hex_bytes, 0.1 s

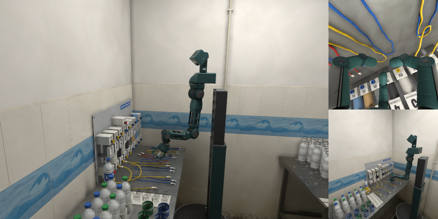R -69 744 1633, -61 79 6, -75 -55 -38, 31, tips 0 -24 137, 20 12 136, -21 12 136. Base. Camera 849, 0 20 98, 100 -1 0

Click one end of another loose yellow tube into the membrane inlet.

7D97D47EB8307B0907CB7800800800800800800800800800800800800
